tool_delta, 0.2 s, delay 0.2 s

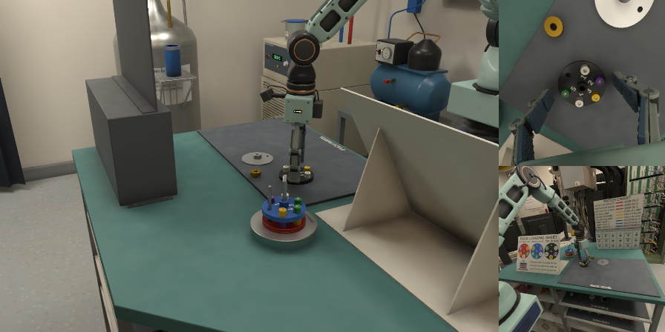R 112 432 964, -1 100 1, 19 -1 98, 104. Base. Camera 470, 0 41 91, 100 0 0

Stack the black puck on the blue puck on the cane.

R500500509500500500469
